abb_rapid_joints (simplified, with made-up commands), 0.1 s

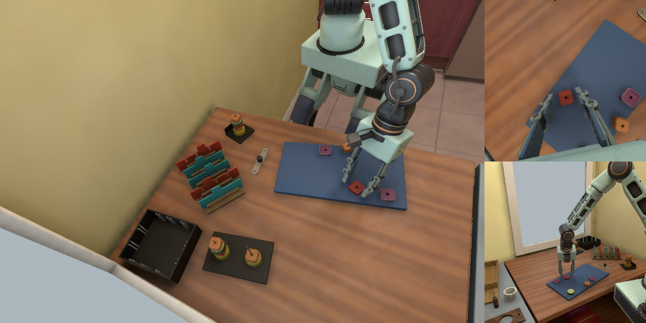R joints -24 33 26 117 -52 35 99, 403 291 47, 26 -5 -96, -17 -99 1, 47. Torso joints 306. Base. Camera 794 404 689, -32 -51 -80, -67 72 -19
MoveAbsJ [-24.3,32.9,25.6,117.2,-51.6,34.7,98.8], v10, fine, tool0;
g_MoveTo 47.2;
Set_torso [305.5];
Set_base [0.0,0.0,0.0];

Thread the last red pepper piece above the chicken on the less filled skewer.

MoveAbsJ [-25.2,33.9,24.4,117.4,-53.0,33.6,100.3], v80, fine, tool0;
Set_base [-0.1,0.1,0.0];
